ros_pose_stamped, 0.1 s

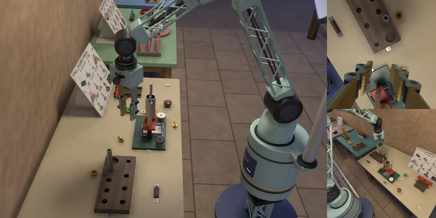R 742 -94 276, -2 -1 -100, 64 -77 0, 44. Base. Camera 932 1166 1185, -22 -79 -57, -97 24 4
pose: {position: {x: 0.7425, y: -0.0944, z: 0.2763}, orientation: {x: 0.941, y: 0.338, z: -0.010, w: 0.001}}
gripper: {position: 0.0442}
base: {forward: 0.0000, left: 0.0000, turn_left: 0.000}

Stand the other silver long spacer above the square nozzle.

pose: {position: {x: 0.7822, y: -0.0587, z: 0.2523}, orientation: {x: 0.941, y: 0.339, z: 0.001, w: 0.000}}
base: {forward: 0.0001, left: 0.0001, turn_left: 0.000}
